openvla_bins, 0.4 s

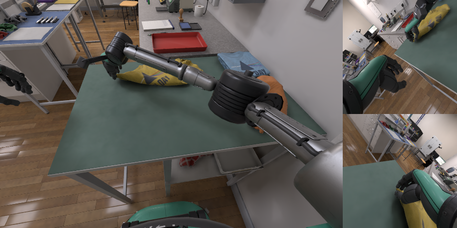R -244 -162 579, -14 47 87, -59 -75 31, 7, tips 16 38 123, 21 60 125, 4 61 125, -13 61 122, -28 63 109. L -429 -52 390, 3 49 87, -27 85 -46, 27, tips 15 -26 125, 21 -67 125, 4 -68 125, -13 -68 121, -28 -70 109. Base. Head -8 45. Camera 1298, 2 -62 -78

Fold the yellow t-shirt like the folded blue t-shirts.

140 116 107 128 129 129 72 128 124 128 128 132 128 128 132 128 128 134 127 128 133 128 128 128 128 128 128 128 72 128 128 128 128 128 128 128 128 128 128 128 128 128 128 128 128 128 128 128 128
